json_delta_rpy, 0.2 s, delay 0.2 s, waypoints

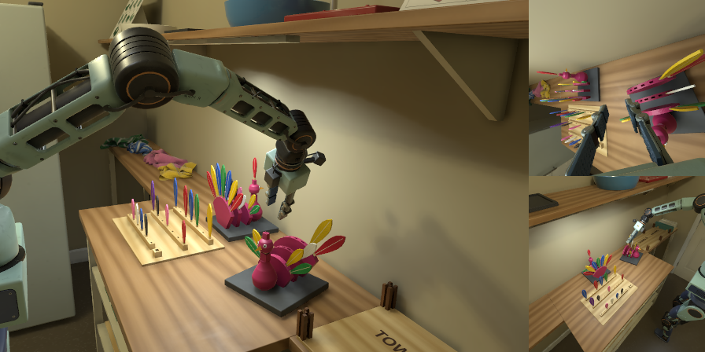R 674 63 1065, 21 56 -80, 22 -82 -52, 39. Base. Camera 136 -812 1436, 47 84 -27, 87 -49 3

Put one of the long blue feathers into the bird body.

{"arm": {"position": {"x": -22.0, "y": 103.0, "z": -6.7}, "rotation": {"roll": -6.0, "pitch": -2.5, "yaw": -2.8}}, "base": {"forward": 0.0, "left": 0.1, "turn_left": 0.0}}
